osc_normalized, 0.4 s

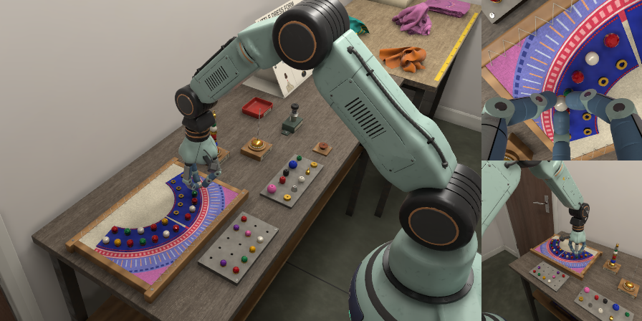R 474 -223 879, -1 1 -100, 99 13 -1, 12, tips 0 -15 145, 12 7 144, -12 7 145. Base. Camera 244 612 1646, 11 -77 -62, -98 -18 5

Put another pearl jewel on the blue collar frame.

[0.318, -0.339, -0.020, 0.002, 0.004, 0.175, 1.00, 0.000, 0.000, 0.000, 0.000, 0.000, 0.000, 0.000, 0.000, 0.000, 0.000, 0.000, 0.000]
